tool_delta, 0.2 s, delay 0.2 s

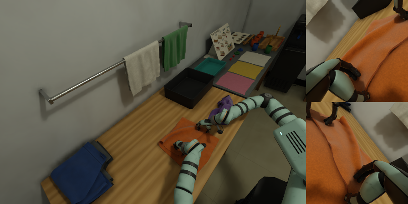R 257 846 608, -1 100 1, -86 -2 50, 38, tips 12 14 104, 17 65 106, 3 64 105. L 90 844 467, -1 100 1, 58 2 -81, 38, tips 13 -14 104, 18 -64 106, 4 -65 105. Base. Camera 1644, -6 68 73, 100 9 0

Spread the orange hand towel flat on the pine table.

R500503501500500500485t500508500i500491500m500492500 L500497500500500500483t500492500i500511500m500509500
